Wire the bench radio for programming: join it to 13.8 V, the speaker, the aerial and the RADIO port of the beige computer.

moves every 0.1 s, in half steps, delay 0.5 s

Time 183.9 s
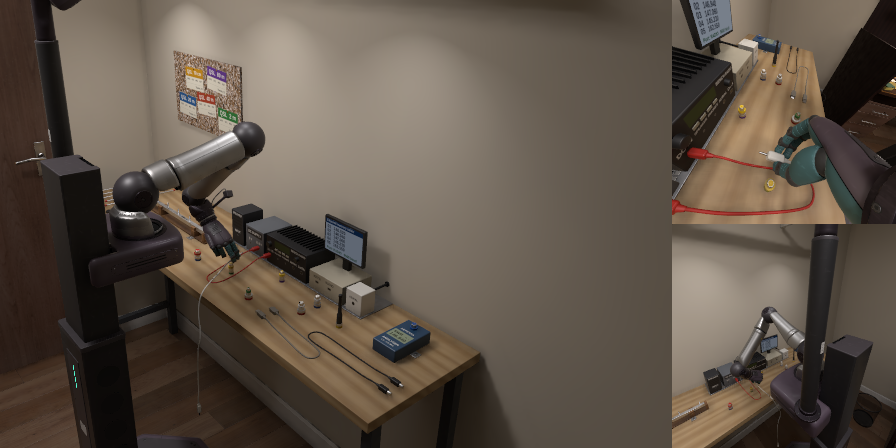C524 R423725693530593521550503413008t516535625i524558625m506559625r490543556l478542551e441617666

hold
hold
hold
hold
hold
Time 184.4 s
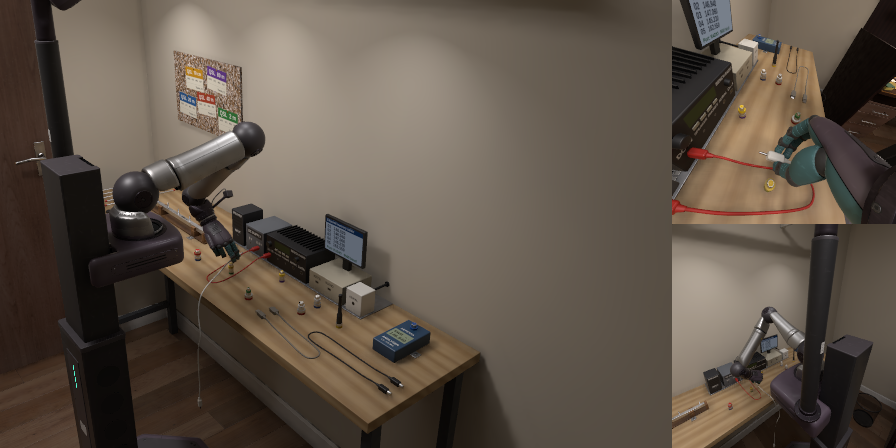C524 R423725693530593521550503413008t516535625i524558625m506559625r490543556l478542551e441617666

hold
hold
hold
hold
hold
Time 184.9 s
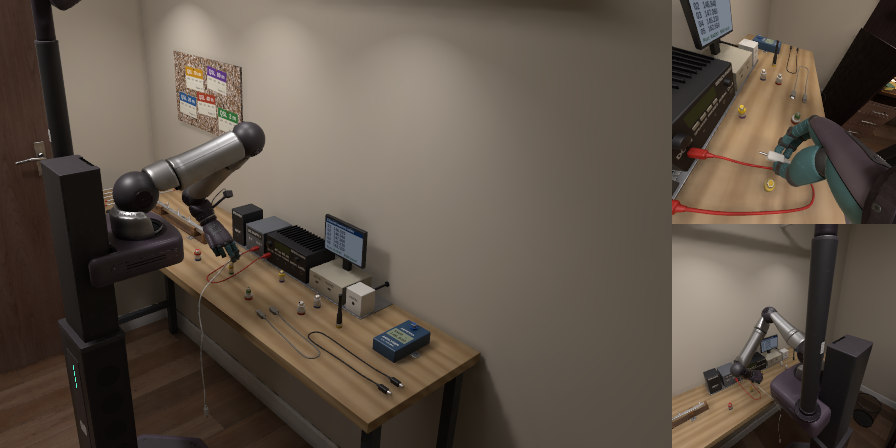C524 R423725693530593521550503413008t516535625i524558625m506559625r490543556l478542551e441617666

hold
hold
Rt501515495i498492497
hold
hold
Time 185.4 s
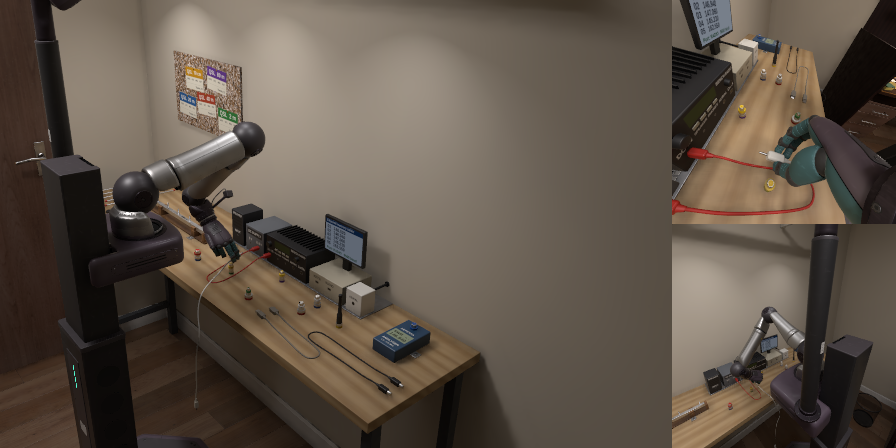C524 R423725693530593521550503413008t516535625i524558625m506559625r490543556l478542551e441617666

hold
hold
hold
hold
hold
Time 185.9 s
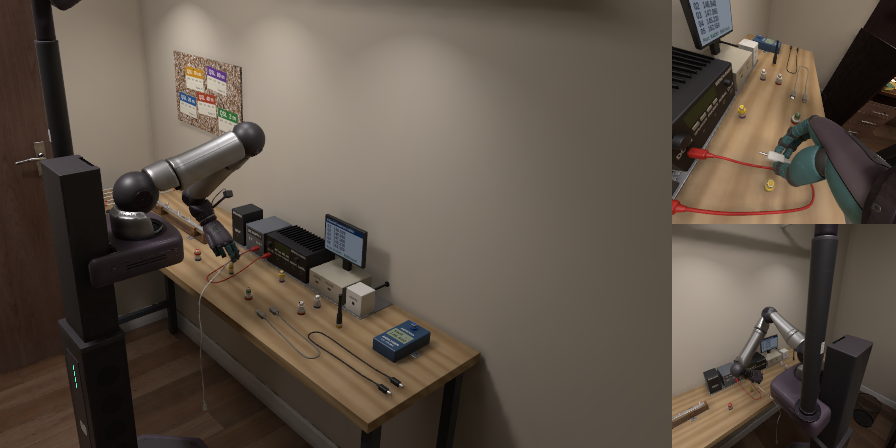C524 R423725693530593521550503413008t515535625i523558625m506559625r490543556l478542551e441617666

hold
hold
hold
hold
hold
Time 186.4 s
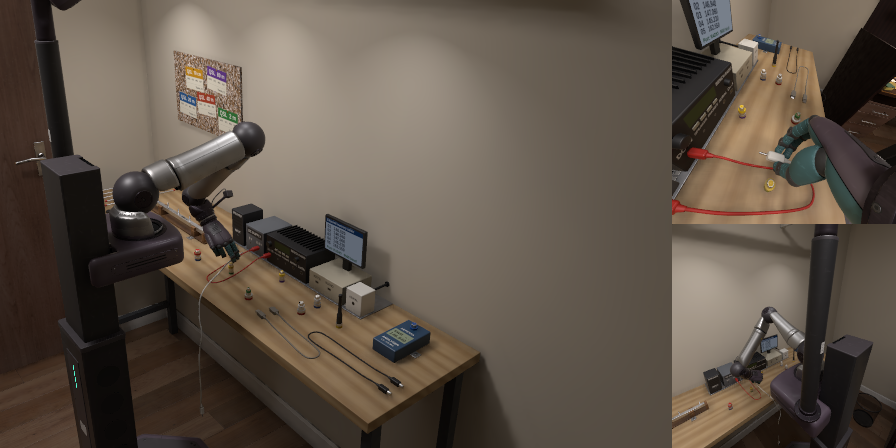C524 R423725693530593521550503413008t515535625i523558625m506559625r490543556l478542551e441617666

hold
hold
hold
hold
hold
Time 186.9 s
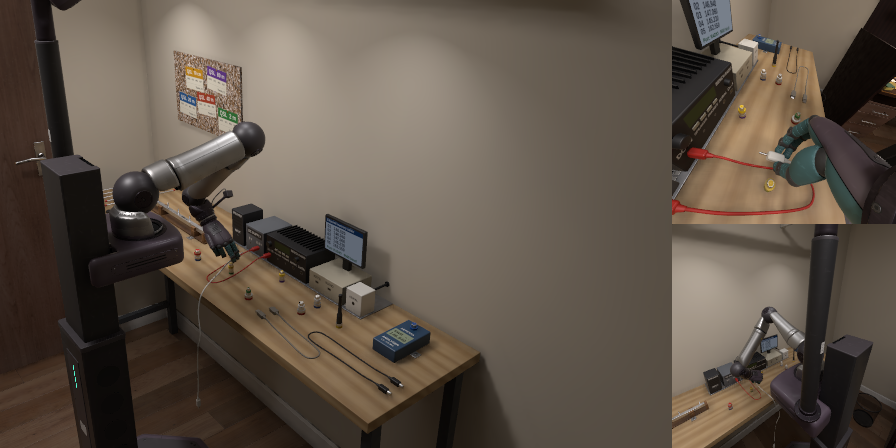C524 R423725693530593521550503413008t515535625i523558625m506559625r490543556l478542551e441617666

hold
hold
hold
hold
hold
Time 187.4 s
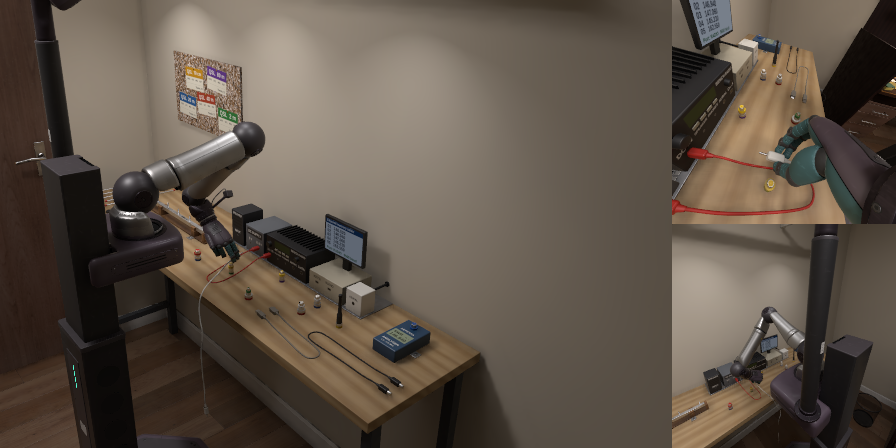C524 R423725693530593521550503413008t515535625i523558625m506559625r490543556l478542551e441617666

Rt502515495m499493497
hold
hold
hold
hold
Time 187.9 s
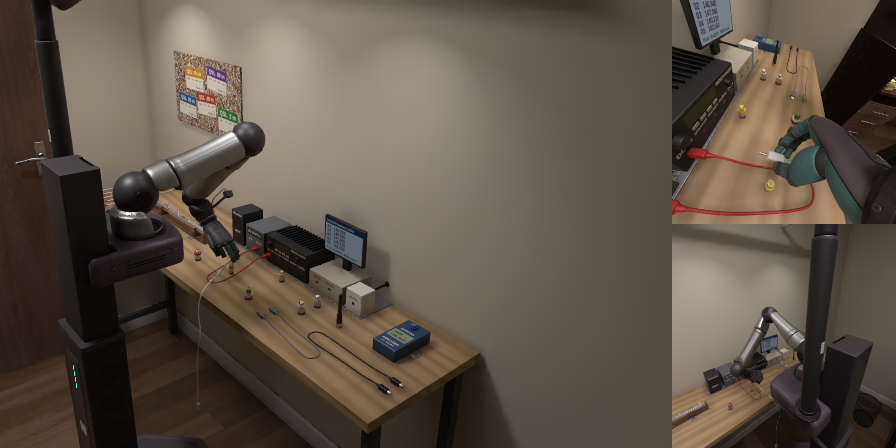C524 R423725693530593521550504413008t515535625i523558625m506559625r490543556l478542551e441617666

hold
hold
hold
hold
hold
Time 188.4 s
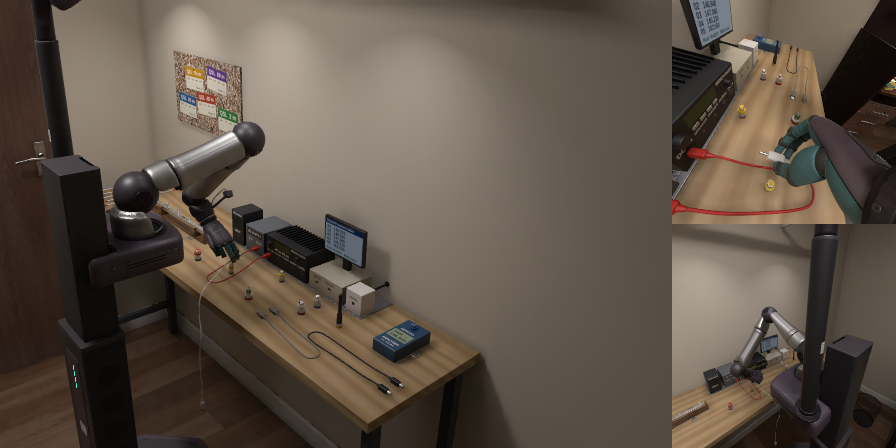C524 R423725693530593521550503413008t515535625i523558625m505559625r490543556l478542551e441617666

hold
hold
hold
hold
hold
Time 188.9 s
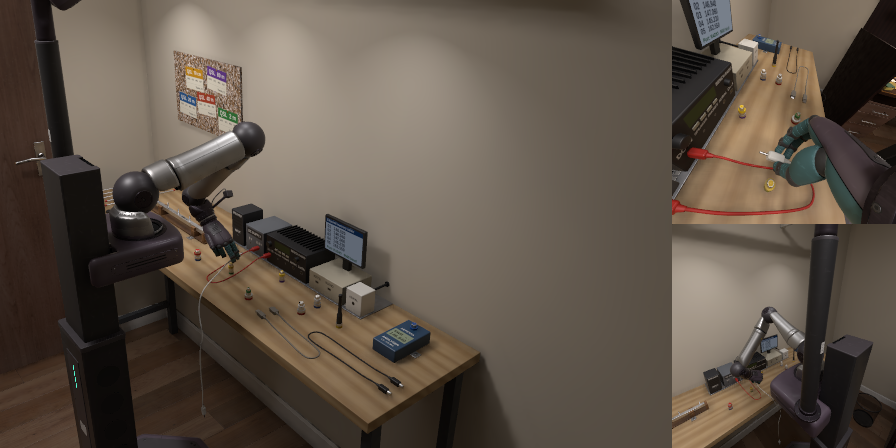C524 R423725693530593521550503413008t515535625i523558625m505559625r490543556l478542551e441617666

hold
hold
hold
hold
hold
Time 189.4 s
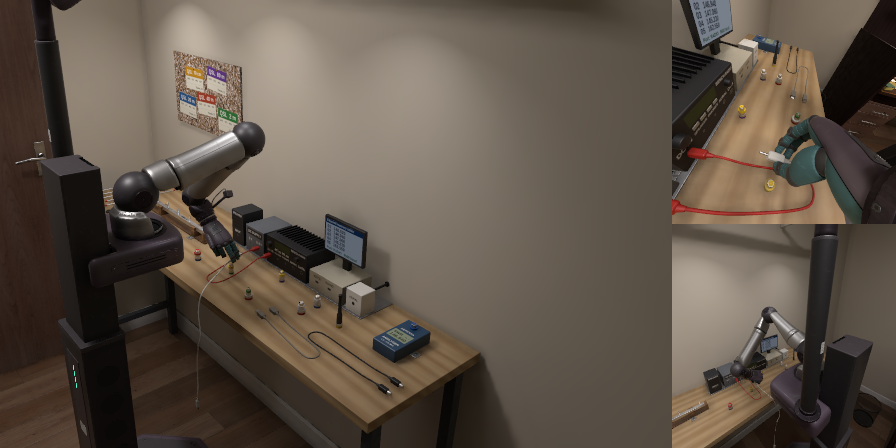C524 R423725693530593521550503413008t515535625i523558625m505559625r490543556l478542551e441617666

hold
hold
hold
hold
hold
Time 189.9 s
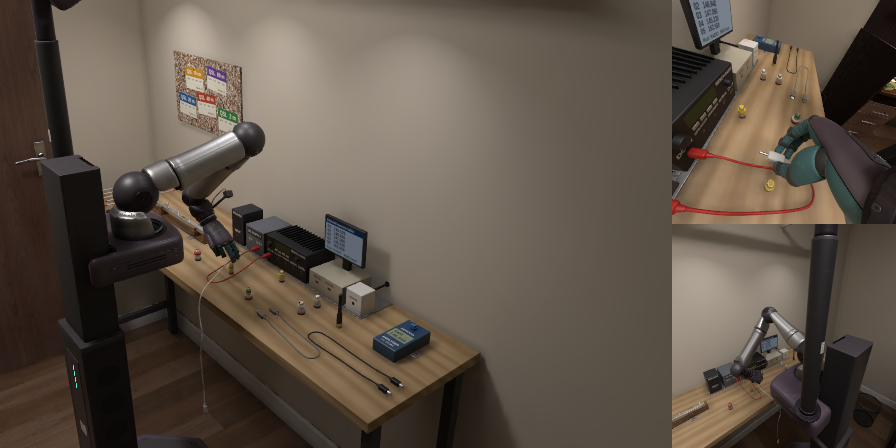C524 R423725693530593521550503413008t515535625i523558625m505559625r490543556l478542551e441617666

Rt501515495i499493498
hold
hold
hold
hold
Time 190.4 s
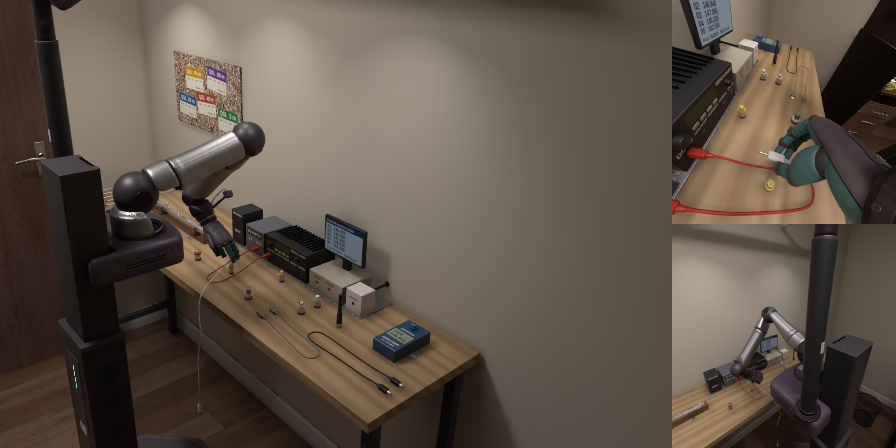C524 R423725693530593521550503413008t515535625i523558625m505559625r490543556l478542551e441617666

hold
hold
hold
hold
hold
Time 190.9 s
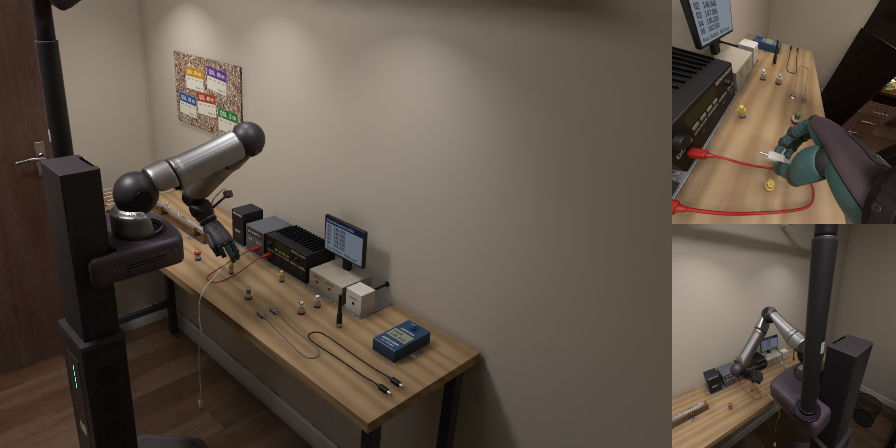C524 R423725693530593521550503413008t515535625i523558625m505559625r490543556l478542551e441617666

hold
hold
hold
hold
hold
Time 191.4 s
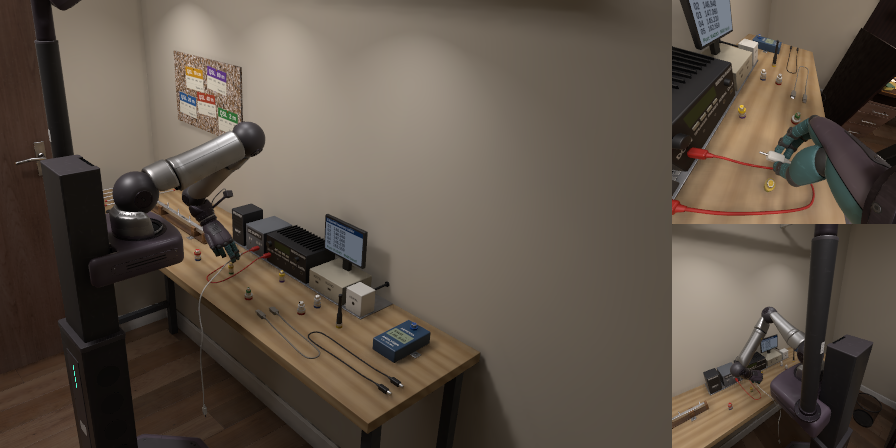C524 R423725693530593521550503413008t515535625i523558625m505559625r490543556l478542551e441617666

hold
hold
hold
R497484496499500502500
R497466496497498501500
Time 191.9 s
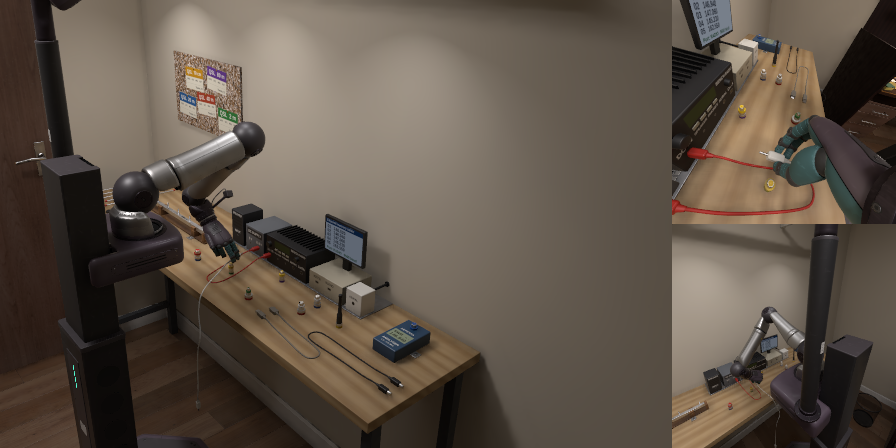C524 R423725693530593521550503413008t515535625i523558625m505559625r490543556l478542551e441617666

R494440494497496501500
R491418495497494501500
R488388498499488502500e491420456
R484364500499484502500e484404443
R483348502499478502500e478394430
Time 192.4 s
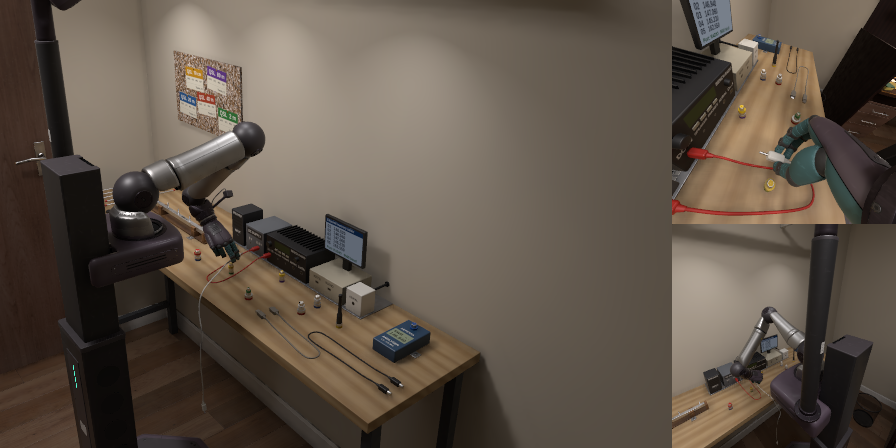C524 R423724693530593521550503413008t515535625i523558625m505559625r490543556l478542551e441617666

R479342504499476502500t500517494i499491496e469392425
R478342506499472502500t501519493i498489496m501492497e463396419
R477342508497470501500t501521492m500491496e459402415
R479342509497470501500e456412411
R478340511497468501500i498489496m500490495e455422408
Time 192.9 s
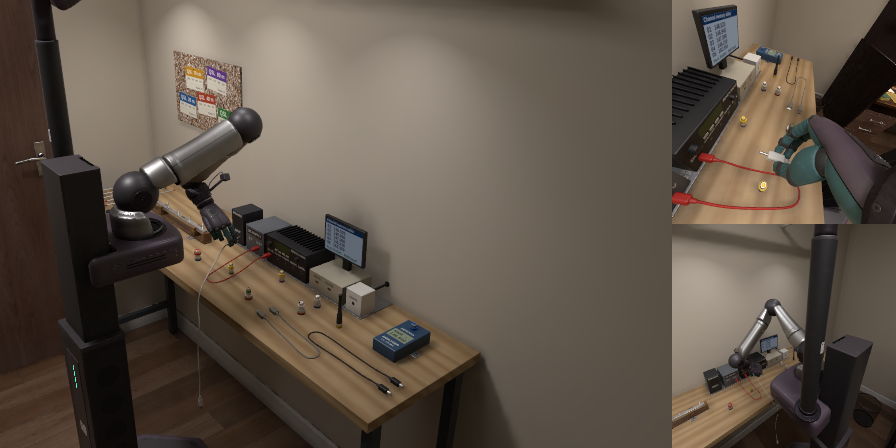C524 R421707693528594521554503416008t515535625i523558625m505559625r490543556l478542551e439603659

R478340511499468502500e436416402
R478340511500466500500e430422403
R477340512500466500500e427430406
R476342514498464499500e432444413
R477342517497464501500e439458424
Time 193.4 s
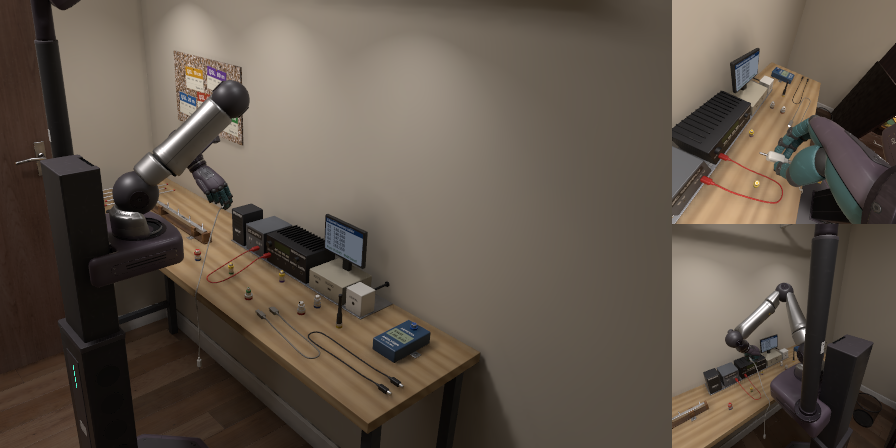C524 R417675695522594525569503428008t514536624i523558625m505559625r490543556l478542551e432583643

R476342519497464501500e447468436
R477342521497466501500t503521492e445472446
R476344523498466499500e454478463
R475344527498466499500e446478474
R473346531498466499500e449480489
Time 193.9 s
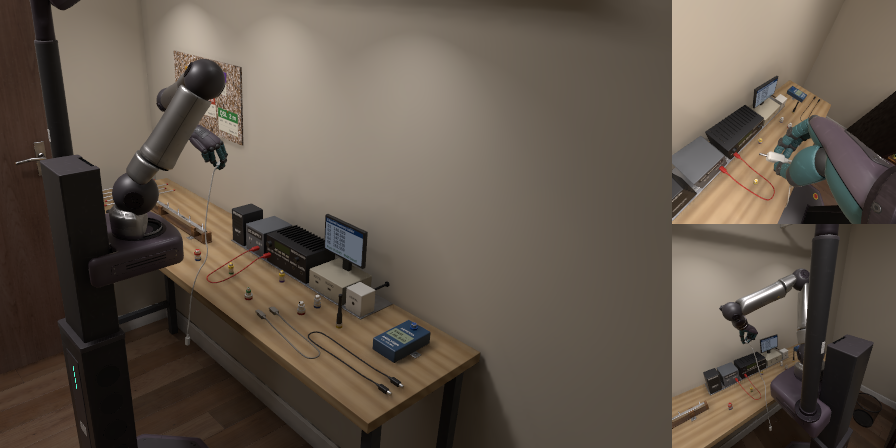C524 R412643698515595529584503446008t514536625i524557625m507559625r490543556l478542551e419568623

R474346538498468499500e446480506
R470352545498470499500e455482527
R473376552500476500500e451484541
R474402554500484500500e449486549
R478420554500488500500e458492559
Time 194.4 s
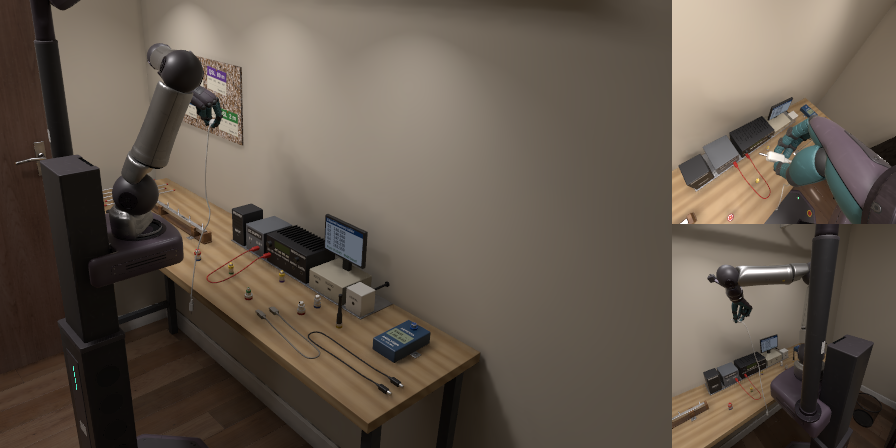C524 R407611703508595530594502467008t514536625i524557625m507559625r490543556l478542551e409562613

R484460548500502500500
R499514538501522498500
R517568510501538498500t504521492
R534604473501546498500
R544618438501546498500
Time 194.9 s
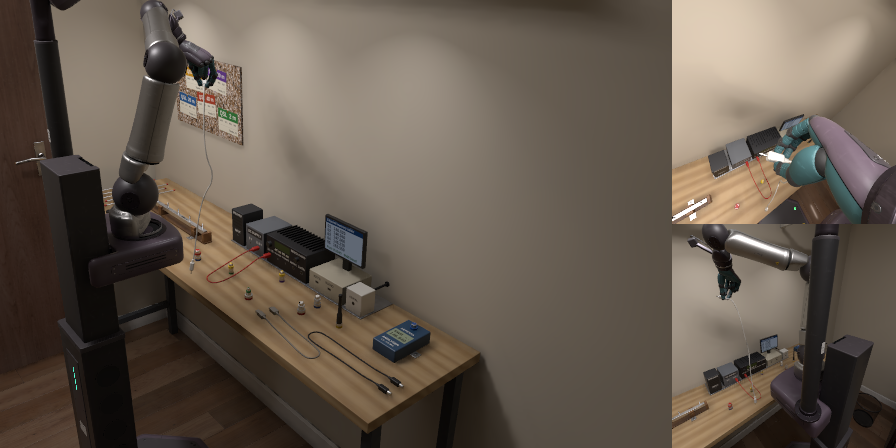C524 R401584713502596529599502486008t514536625i524557625m507559625r490543556l478542551e398558618

R550622416502544501500
R550622407502542501500
R552622408499542502500e475492447
R552624408497540501500
R552624408499540502500
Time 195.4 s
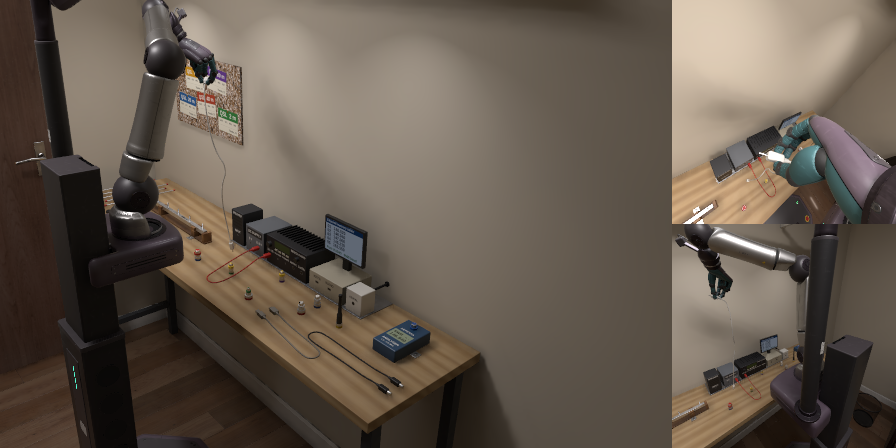C524 R402588719507596528596501472008t515536625i524558625m507559625r490543556l478542551e396558627

R552626412500538500500e525506475
R547628416500536500500e507502488
R544634426500534500500
R539638435500532500500
R538644445501528498500
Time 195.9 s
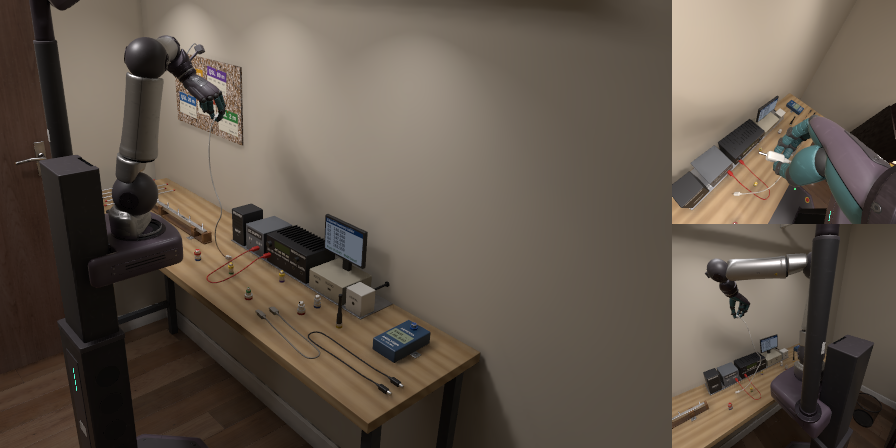C524 R412612702515596526584502445008t515536625i524558625m507559625r490543556l478542551e390556615

R533648457501526498500
R530652467501522498500
R526656478501520498500
R520658488501518498500
R514658499501514498500
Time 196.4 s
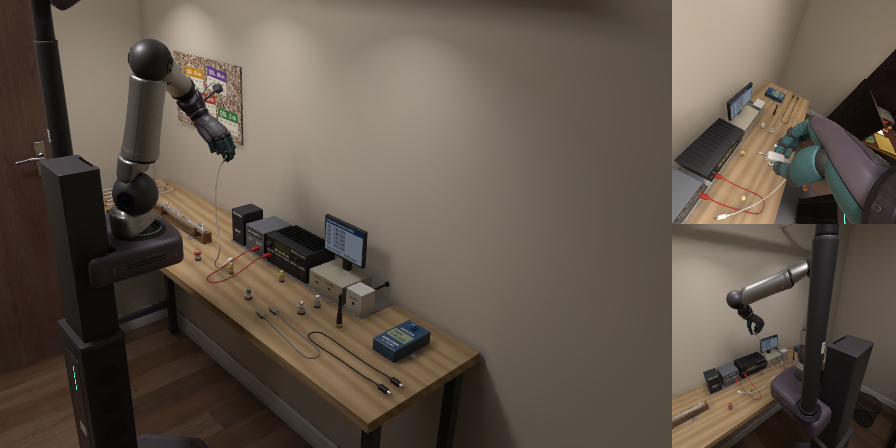C524 R422639686521595521567502426008t515536625i524558625m507559625r490543556l478542551e392557613

R509658508501512498500
R505658516504508497500
R502656524504506497500e575620620
R498656531504504497500e560628617
R496644535502502497500e546626606
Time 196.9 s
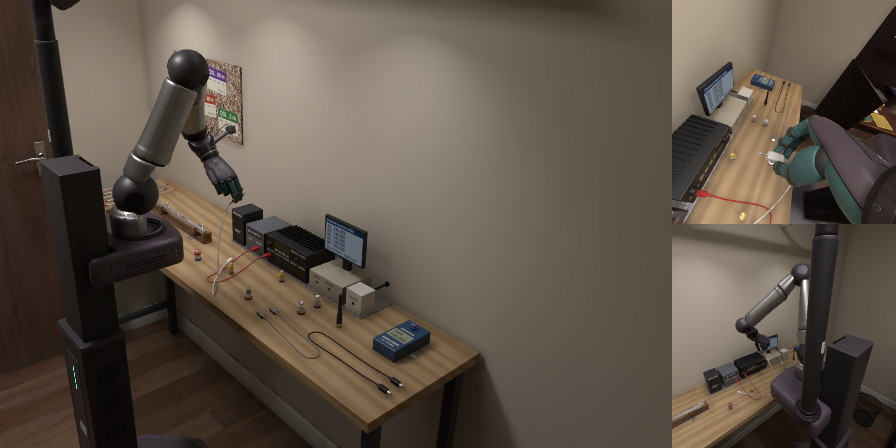C524 R429670680525595519555502416008t515536625i524558625m507559625r490543556l478542551e413565627

R495628534502500497500
R495600529
R494576522503498499500
R496550516
R500528509t503518494i498490496m499492496
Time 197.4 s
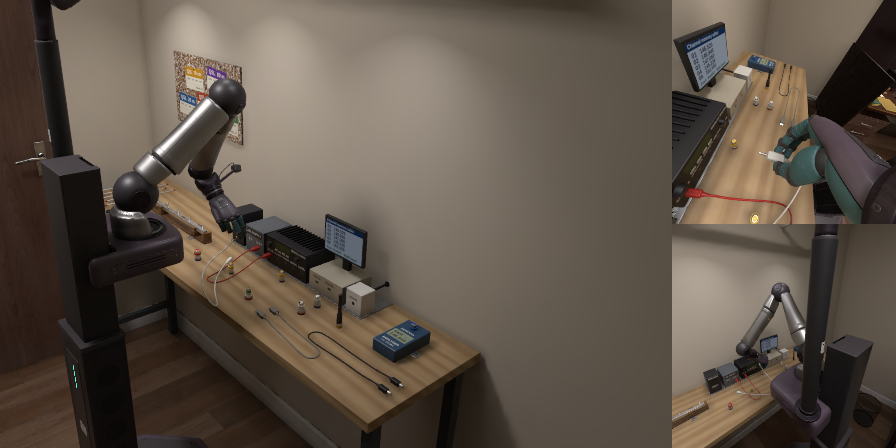C524 R431702684528594518549502413008t515536625i524558625m507559625r490543556l478542551e431587652

R500512504t503514495i498492497m499493497
R500504500
Rm500494498
Rt502515495
hold
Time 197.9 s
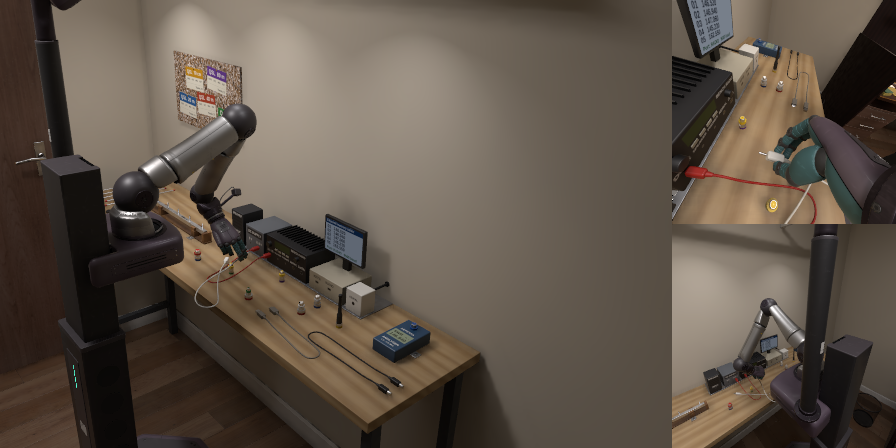C524 R430723691529594519550503413008t515536625i524558625m507559625r490543556l478542551e435605666

hold
hold
R510500503500498504500
R521504507497496510500
R538510514495494518500
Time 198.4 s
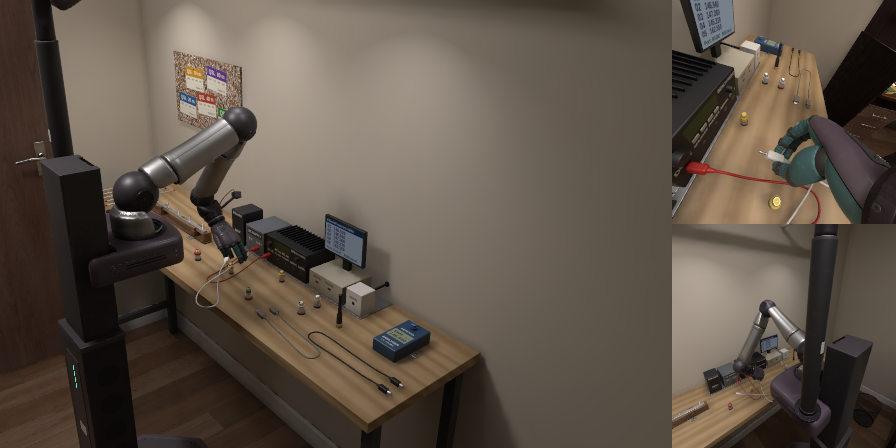C524 R430725691529594520550503413008t516535625i524558625m506558625r490543556l478542551e435606667

R550516521492492526500
R564520529491492532500
R571522533489490535500
R572526536491492532500
R565526532491492527500t501517494i498491496m499493497
R551522531t501516495
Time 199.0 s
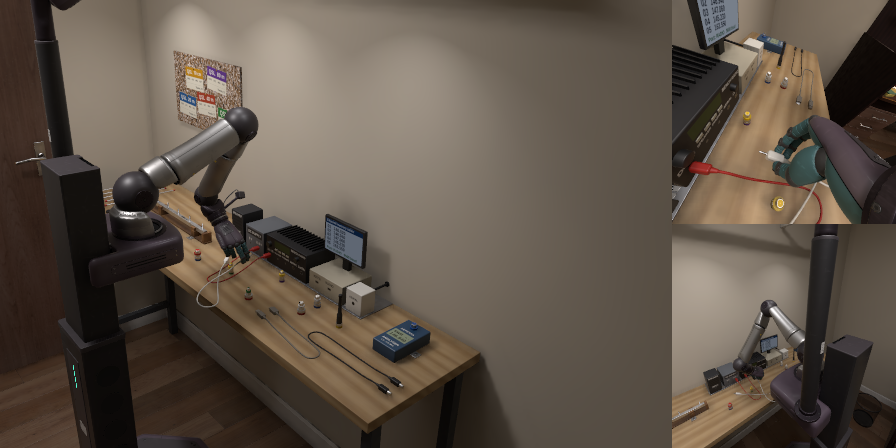C524 R432725693524595519551504414008t516535625i524558625m506559625r490543556l478542551e437607665

R540516527t501515495i499492497m500495498
R528508523
R521504516
R516500512
R515498511
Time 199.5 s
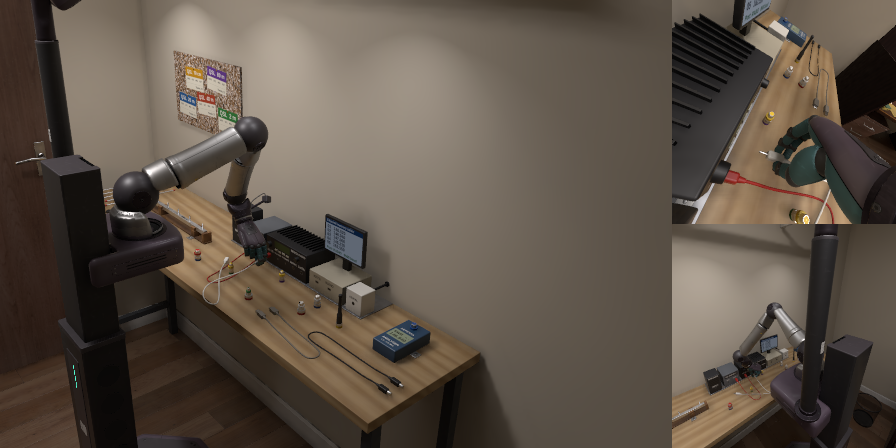C524 R445731699502599513554509417008t516535625i524558625m506558625r490543556l478542551e444612658

R515498511
R512498511
hold
R504498505
Rt502517495i498491497m500493497
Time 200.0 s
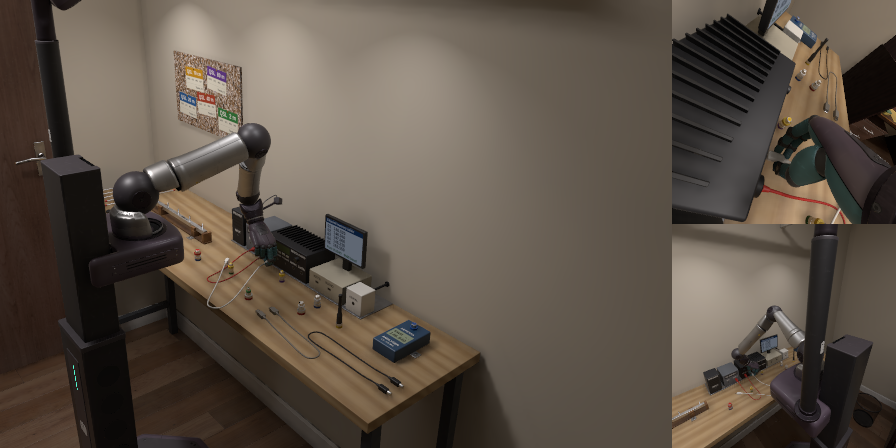C524 R451733704498599511555510417008t515535625i524558625m506559625r490543556l478542551e445616659

Rt502519493i498490496m500491496
Rt502521492i497488495m500490495
hold
R504498505t503525490i497486494m499488494
R507496513
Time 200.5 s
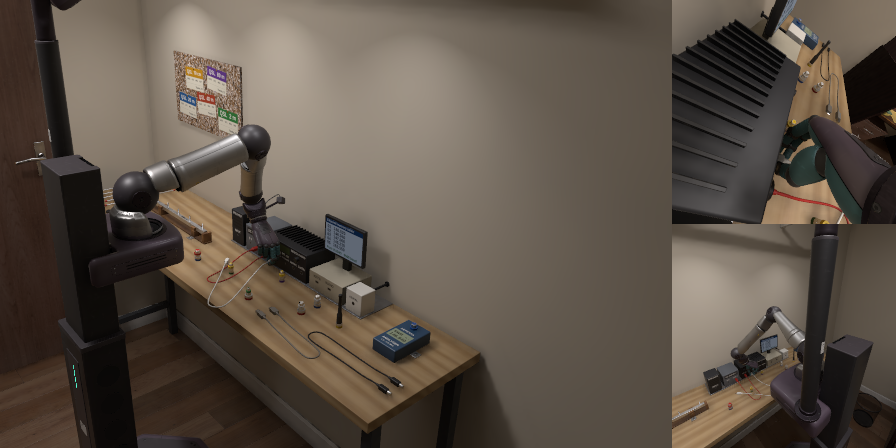C524 R453733706498599511555510417008t515535625i524558625m506559625r490543556l478542551e445617660

R510496519t504526489
R512496520
R513494521i497485494
R514494524
R516494525
R513496521
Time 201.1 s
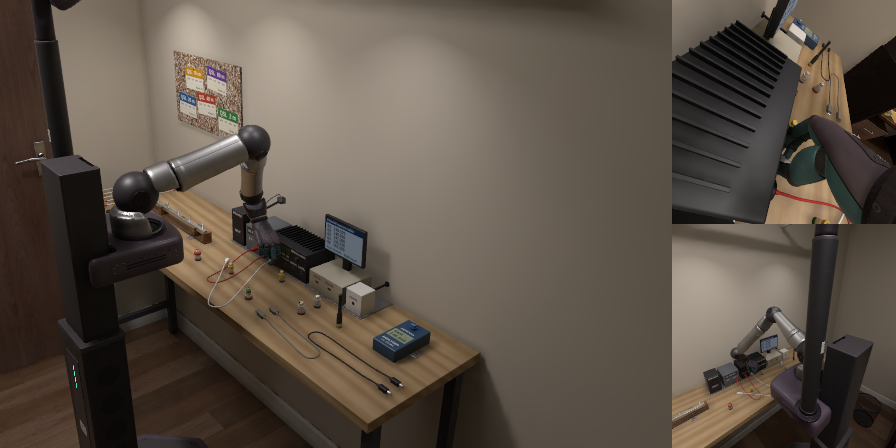C524 R453733707498599511555510417007t515536624i524558625m505559625r490543556l478542551e445618660

R513498521t504527488i497486495m501486494
R515498518
hold
hold
R514496515
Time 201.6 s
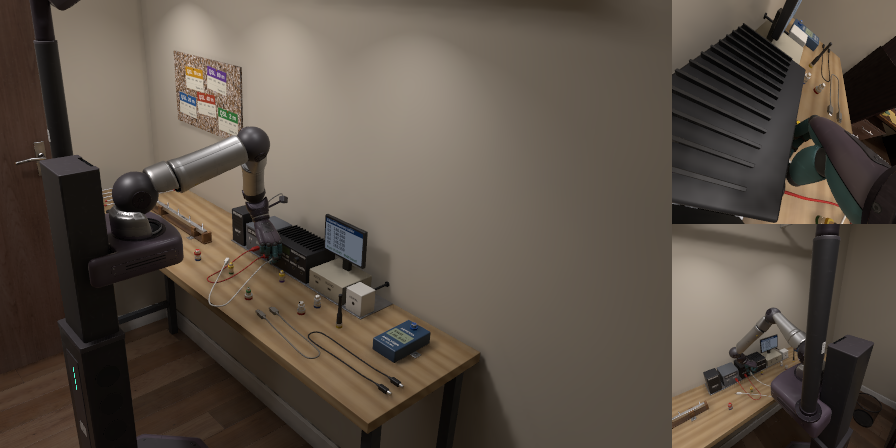C524 R454733708498599510554510417007t514538624i524559625m504560625r490543556l478542551e445619661

hold
hold
R508496507
R501496498
R497498494
R496498491
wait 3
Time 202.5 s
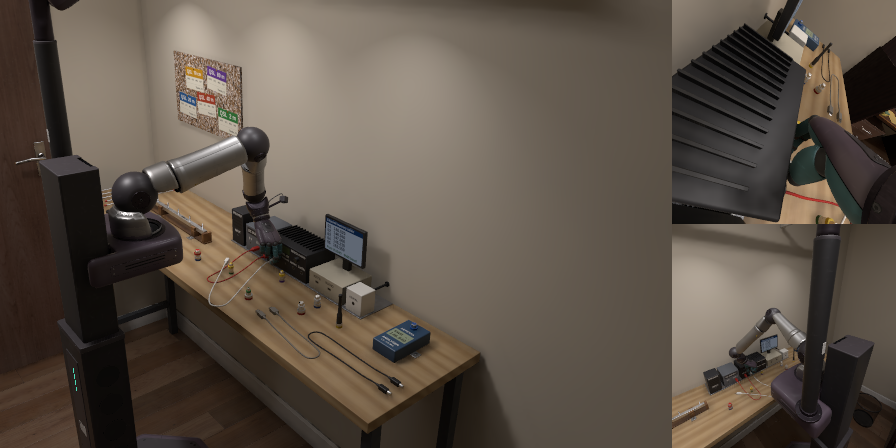C524 R454733708498599510554510417008t513538624i523560626m505562626r490543556l478542551e445619661

R498498495t501520492i499489496m500491496
Ri499490496
Rt501522490i498489495m500490495
Rt500512496i498494498m500495498
Rt500501500i499500500m499500500
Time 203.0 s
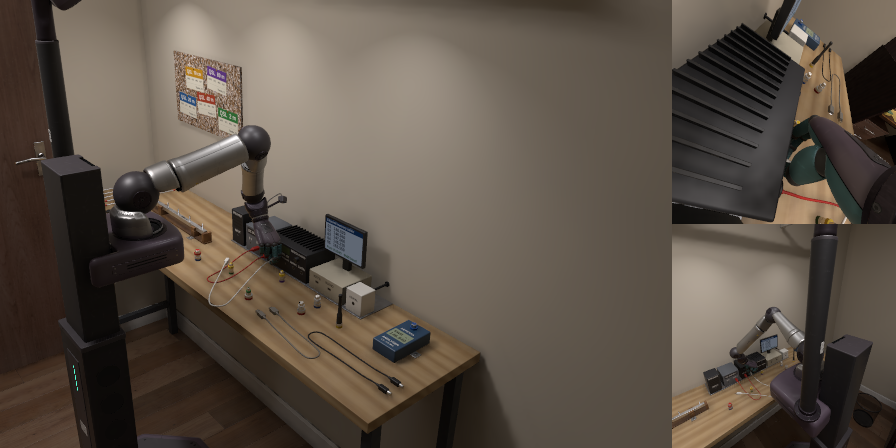C524 R454733708499599511555510417007t515538624i523560626m506560626r490543556l478542551e445618661

Rt500498500i500502500m500502500
Rt500497500i500504500m500504500
Rt499491499i500509500m500509500r500499502l500499501
Rt499490499i500507500m500506500r500496504l501498505
Rt499493500i500503500r500499505l500499504
Rt500498500r500499503l501498504
Rr500501504l501499504
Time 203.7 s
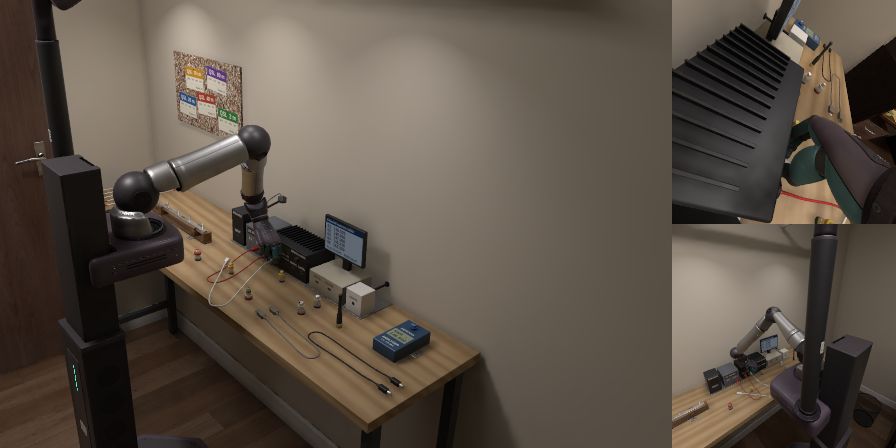C524 R454733707499599512555510417011t516535625i524561625m506561626r490543556l478542551e445618660

Rt500501500r500500504l501499504
R493494492
R482486479r500500502
R468462471497498496500r500500502l500500501
R459434468493496492500r500499501
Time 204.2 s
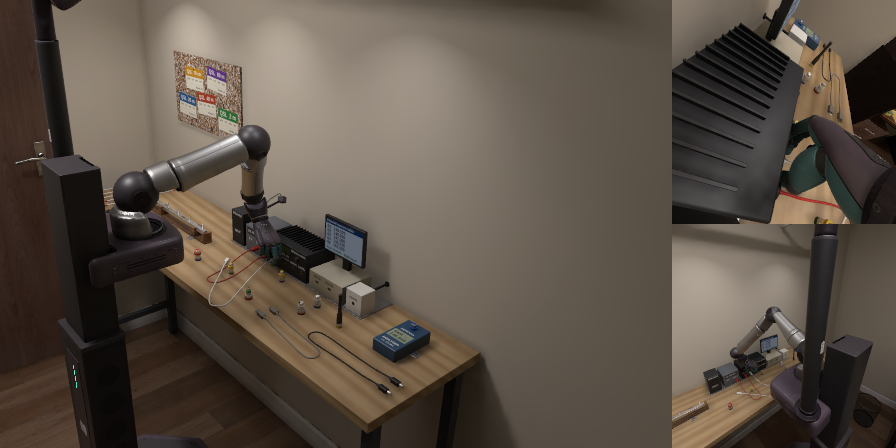C524 R454733707499599512555510417027t515525624i524568625m506568626r490541560l478540555e445618660

R436426483489482487500r500499501
R407442507488460484500
R379470531491440483500e442476562
R363490544496428486500
R366500546500426491500
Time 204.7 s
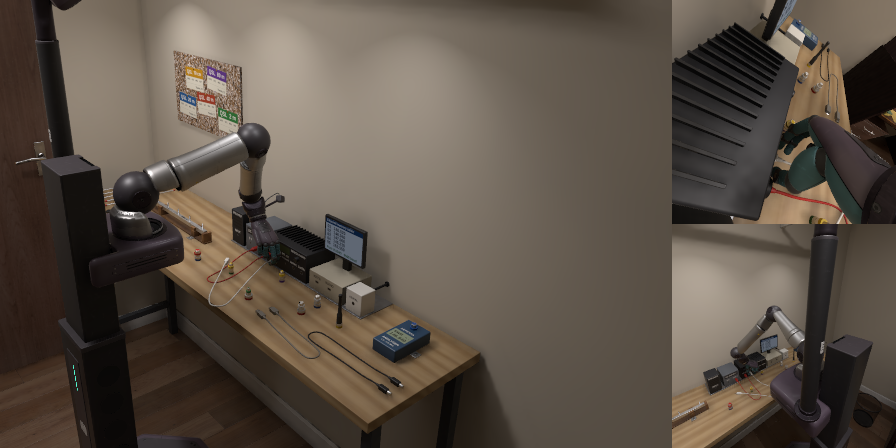C524 R452731705499599511555510417026t515526624i524567625m506568626r490541565l479539559e445615659

R377504543503432495500
R400506535504444497500
R423508526503458499500
R449506517502470501500
R470504508
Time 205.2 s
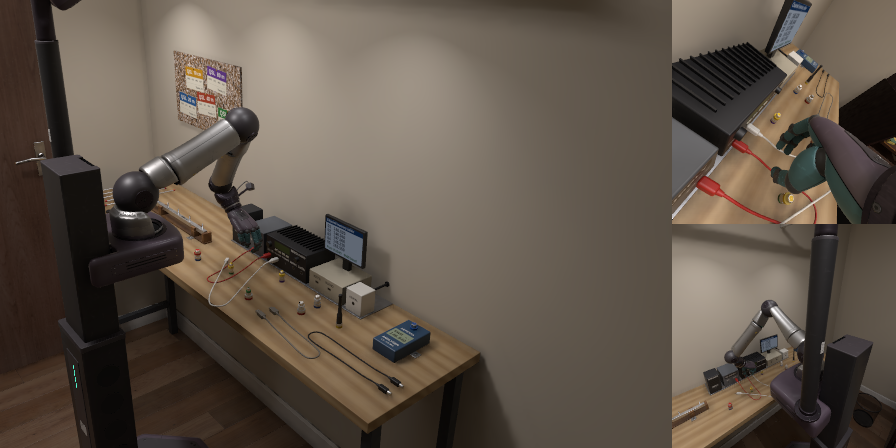C524 R433721707507600506576499435026t515526624i524567625m506568626r490540566l479539559e435606666

R485500503500490500500
hold
hold
hold
hold
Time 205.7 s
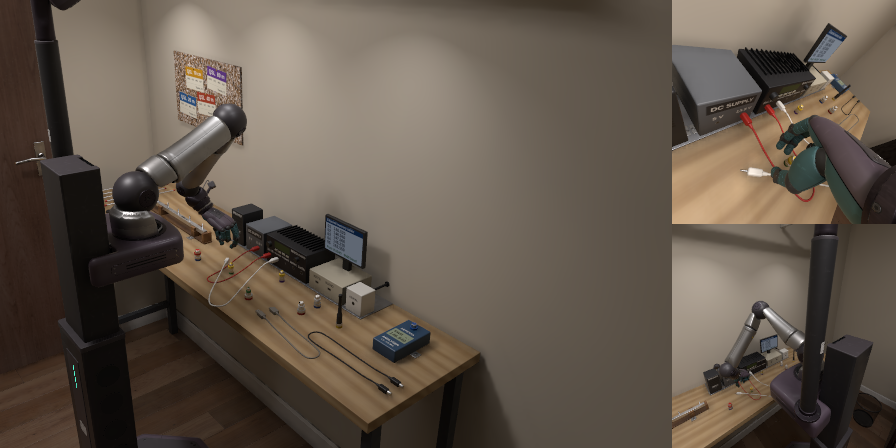C524 R414723715506599510595497468026t515526624i524567625m506568626r490540566l479539559e426607676

hold
R502514501t500502500i500499500m500498500
R503532502500498500500t501510498i499495499m500495498r500500498l500500499
R504558505499496502500t500504499i500498499m500498499r499500500l501500500
R506574506497496501500t501511497i499494499m500494498r500500498l500501498
R503576502t499500500i500500501m500499500r500500501l500500501
R502566501t500507498i499496499m500496499r500500499l500500499
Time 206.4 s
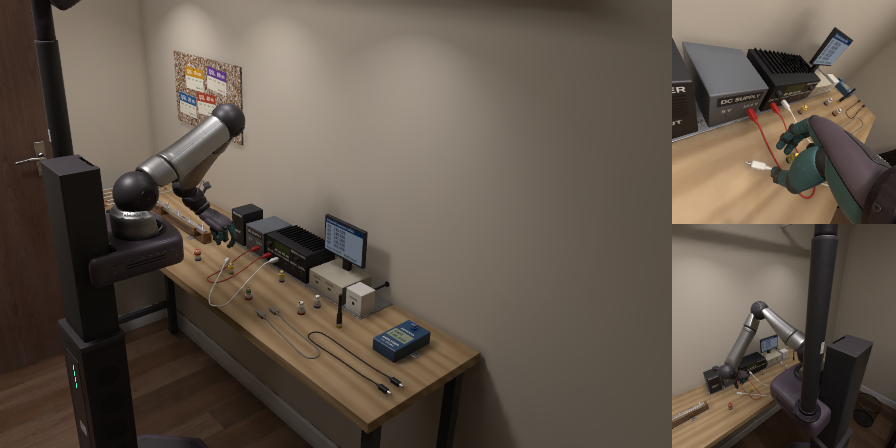C524 R412723715506599510596497473026t515526624i524567625m506568626r490540566l479539559e425607677

R501548498t499493502i501503500m500503501r500500502l500500501
R501532498i501502500
R501518498
R499510497t500496501i500501501m500502501
R499504497
